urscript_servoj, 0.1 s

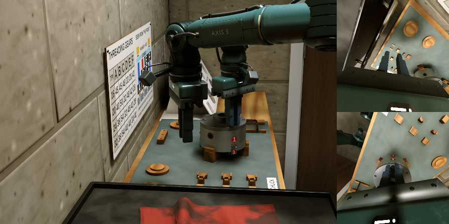R joints 91 6 -93 86 91 -88 -56, 434 47 126, 0 -1 -100, 69 72 -1, 11. L joints 112 44 -117 84 107 -81 55, 527 280 169, 0 0 -100, 36 -93 0, 21. Torso joints 428. Base. Camera 406 1196 505, 16 -94 -30, -99 -16 -3
servoj([1.5846, 0.1078, -1.6175, 1.4989, 1.5864, -1.5350, -0.9837]) # right
rq_move(229) # right
servoj([1.9469, 0.7677, -2.0447, 1.4608, 1.8602, -1.4059, 0.9685]) # left
rq_move(207) # left
set_torso([0.428])
set_base([0.000, 0.000, 0.0000])

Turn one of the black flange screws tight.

servoj([1.5834, 0.1076, -1.6234, 1.4959, 1.5901, -1.5285, -0.4633]) # right
rq_move(254) # right
servoj([1.9426, 0.7683, -2.0468, 1.4621, 1.8580, -1.4006, 0.9695]) # left
set_torso([0.431])
set_base([0.000, 0.000, 0.0002])
